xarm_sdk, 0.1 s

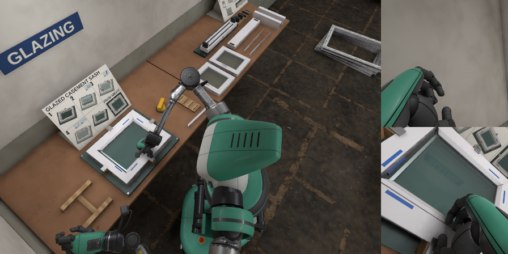R 451 -171 58, -20 14 -97, 82 -51 -24, 8, tips 17 28 106, 19 60 101, 6 44 74, -10 40 66, -21 39 59. L 601 291 394, 89 -24 -39, -46 -51 -73, 11, tips 17 -29 106, 18 -65 107, 6 -44 74, -10 -40 66, -21 -39 60. Base. Camera 226 404 1263, 0 -55 -84, -100 -8 5
right.set_servo_cartesian([451.4, -170.7, 58.1, -166.0, -1.0, 57.9])
right.set_gripper_position(74)
right.move_thumb(17.2, 28.5, 106.1)
right.move_index(19.0, 60.0, 101.5)
right.move_middle(6.4, 43.8, 73.9)
right.move_ring(-9.6, 40.4, 65.8)
right.move_little(-21.4, 39.3, 59.4)
left.set_servo_cartesian([600.6, 291.4, 393.8, -118.4, -33.9, -88.3])
left.set_gripper_position(95)
left.move_thumb(17.4, -28.6, 106.5)
left.move_index(17.5, -65.0, 107.3)
left.move_middle(6.4, -43.6, 73.7)
left.move_ring(-9.9, -39.9, 66.0)
left.move_little(-21.0, -38.9, 59.7)
base.move(0.0, 0.0, 0.0)

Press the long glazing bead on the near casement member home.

right.set_servo_cartesian([447.0, -168.3, 42.7, -164.8, -0.3, 58.4])
right.set_gripper_position(112)
right.move_thumb(17.3, 28.4, 106.2)
right.move_index(16.1, 68.6, 111.2)
right.move_middle(6.3, 43.9, 73.5)
right.move_ring(-9.7, 40.6, 65.1)
right.move_little(-21.2, 39.3, 59.5)
left.set_servo_cartesian([603.0, 291.9, 392.6, -118.5, -33.9, -88.2])
left.move_thumb(17.8, -28.1, 106.8)
left.move_index(18.1, -65.2, 107.3)
left.move_middle(6.4, -43.7, 73.9)
left.move_little(-21.6, -38.7, 59.7)
base.move(0.0, 0.2, 0.0)
